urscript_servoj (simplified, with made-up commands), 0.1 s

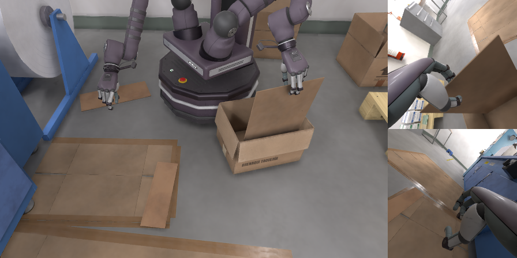R joints -46 62 -24 100 -46 -27 30, 637 183 343, 18 18 -97, 55 80 25, 27, tips 15 12 122, 15 72 122, 6 35 80, -9 32 71, -22 32 63. L joints 2 -57 -52 128 87 -57 -137, 59 611 480, -20 9 -98, -29 -96 -2, 30, tips 15 -19 140, 24 -64 140, 8 -65 141, -9 -35 62, -22 -33 56. Torso joints 8. Camera 822 1099 1081, -39 -59 -71, -84 55 0
right: servoj([-0.8026, 1.0762, -0.4225, 1.7532, -0.8066, -0.4710, 0.5179])
right: rq_move(195)
right: set_thumb([0.015, 0.012, 0.122])
right: set_index([0.015, 0.072, 0.122])
right: set_middle([0.006, 0.035, 0.080])
right: set_ring([-0.009, 0.032, 0.071])
right: set_little([-0.022, 0.032, 0.063])
left: servoj([0.0273, -0.9929, -0.9151, 2.2384, 1.5236, -1.0028, -2.3891])
left: rq_move(187)
left: set_thumb([0.015, -0.019, 0.140])
left: set_index([0.024, -0.064, 0.140])
left: set_middle([0.008, -0.065, 0.141])
left: set_ring([-0.009, -0.035, 0.062])
left: set_little([-0.022, -0.033, 0.056])
set_torso([0.008])

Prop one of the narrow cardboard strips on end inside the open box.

right: rq_move(196)
right: set_index([0.015, 0.071, 0.122])
right: set_ring([-0.009, 0.032, 0.070])
right: set_little([-0.022, 0.032, 0.062])
left: servoj([-0.0322, -0.9496, -0.9648, 2.1649, 1.5498, -1.0036, -2.4167])
left: rq_move(172)
left: set_thumb([0.015, -0.016, 0.139])
left: set_index([0.024, -0.068, 0.140])
left: set_middle([0.007, -0.069, 0.141])
left: set_ring([-0.009, -0.034, 0.068])
left: set_little([-0.022, -0.032, 0.062])
